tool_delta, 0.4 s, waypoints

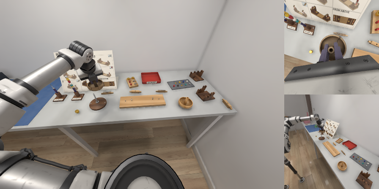R -289 335 470, -24 89 39, 84 -1 54, 17. Camera 519, 0 69 72, 100 0 0

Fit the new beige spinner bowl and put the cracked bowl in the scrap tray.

R516653511489501522491
